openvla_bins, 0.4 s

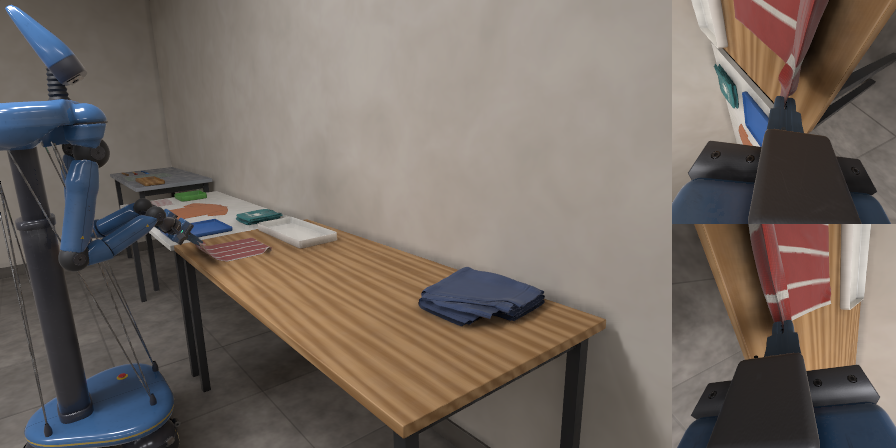R -576 76 1980, 53 48 70, 52 -84 18, 2. L -712 32 2179, 50 47 73, -52 83 -18, 2. Base. Camera 628, -5 -97 -24

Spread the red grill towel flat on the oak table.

113 137 122 127 130 128 0 113 136 122 125 134 126 0 128 128 128
